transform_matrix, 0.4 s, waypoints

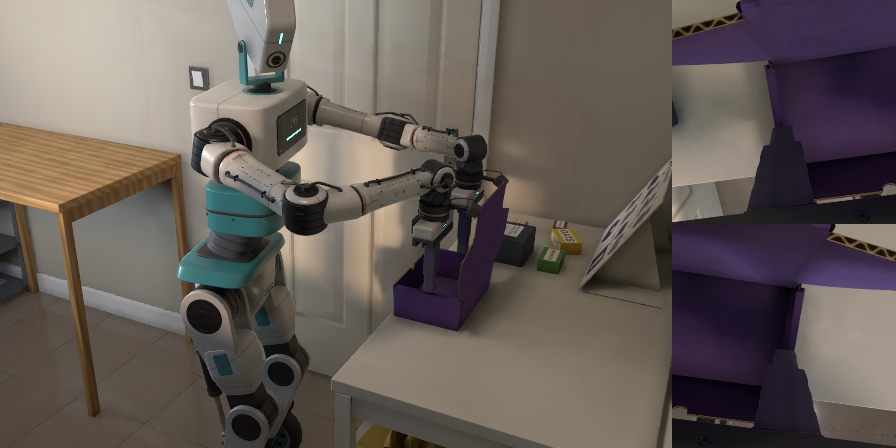R 536 -187 934, 0 0 -100, -18 -98 0, 0. L 578 36 933, 0 1 -100, -18 -98 -1, 0. Base. Camera 758 -1633 1694, -27 88 -39, 96 29 0
right matrix: 0.984 -0.180 -0.004 0.536 -0.180 -0.984 0.001 -0.187 -0.004 0.000 -1.000 0.934; gripper: 0.000
left matrix: 0.983 -0.185 -0.005 0.578 -0.185 -0.983 0.008 0.036 -0.006 -0.007 -1.000 0.933; gripper: 0.000
base: 0.000 0.000 0.000

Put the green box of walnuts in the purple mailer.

right matrix: 0.982 0.175 0.065 0.519 0.172 -0.984 0.039 -0.226 0.071 -0.027 -0.997 0.972; gripper: 0.035
left matrix: 0.978 -0.209 0.019 0.574 -0.209 -0.978 -0.004 0.047 0.019 0.000 -1.000 0.954; gripper: 0.063
